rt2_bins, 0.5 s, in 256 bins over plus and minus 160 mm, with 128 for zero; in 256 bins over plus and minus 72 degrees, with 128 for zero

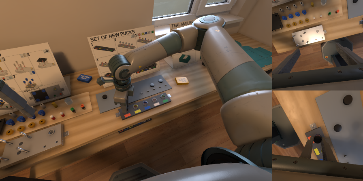R 452 -65 804, 0 0 -100, 90 -43 0, 28. L 388 296 1014, 0 0 -100, 0 -100 0, 128. Camera 129 -22 1317, 62 -19 -76, -29 -96 0

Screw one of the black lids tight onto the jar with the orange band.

0 128 128 123 128 128 128 221 128 128 128 128 128 128 0
